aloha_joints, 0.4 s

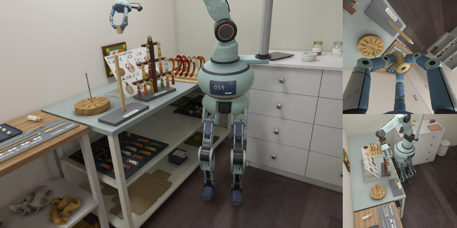R joints 80 19 86 39 72 -88, 227 -497 1194, 51 -1 -86, 86 -6 51, 24, tips 0 -20 146, 17 10 146, -18 10 146. Torso joints 288. Base. Camera 1442 134 1283, -87 -28 -40, -28 96 -7
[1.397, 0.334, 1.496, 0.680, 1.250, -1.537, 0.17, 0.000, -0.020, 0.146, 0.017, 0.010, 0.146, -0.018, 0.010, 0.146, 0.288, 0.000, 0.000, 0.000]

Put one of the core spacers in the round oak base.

[1.338, 0.513, 1.299, 0.612, 1.087, -1.209, 0.07, -0.001, -0.009, 0.141, 0.003, 0.004, 0.139, -0.001, 0.002, 0.137, 0.288, 0.000, 0.000, 0.000]
